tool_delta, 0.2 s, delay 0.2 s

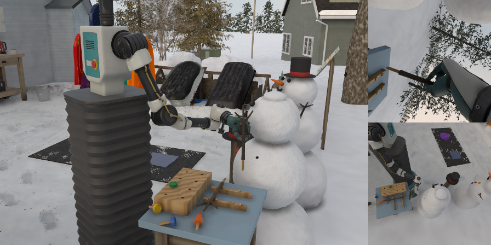R 269 511 1467, -3 31 -95, 100 0 -3, 3, tips 16 34 124, 16 58 126, 7 45 63, -10 43 55, -22 42 51. Base. Camera 1451, 0 28 96, 100 0 0

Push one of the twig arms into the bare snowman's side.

R522506486498534519497t501516495i503482493m500500500r500500500l500500500 B500500500
